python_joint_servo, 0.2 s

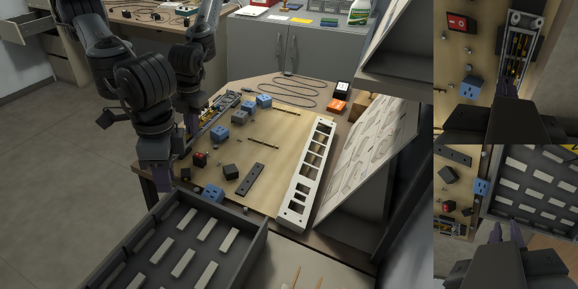R joints -15 -10 29 110 -22 -93 -39, 302 -362 134, 0 0 -100, 50 -87 0, 21. L joints 3 3 -69 81 -19 -79 -2, 172 -97 43, 0 0 -100, -100 0 0, 4. Torso joints 647. Base. Camera 594 -638 531, -41 66 -63, 86 51 -3
right.servo_j([-0.256, -0.166, 0.511, 1.921, -0.379, -1.622, -0.681])
right.gripper.move(0.021)
left.servo_j([0.049, 0.048, -1.209, 1.411, -0.326, -1.370, -0.039])
left.gripper.move(0.004)
torso.move(0.647)
base.move(0.000, 0.000, 0.000)

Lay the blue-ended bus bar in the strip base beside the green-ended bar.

left.servo_j([0.054, 0.045, -1.216, 1.392, -0.320, -1.355, -0.038])
left.gripper.move(0.000)
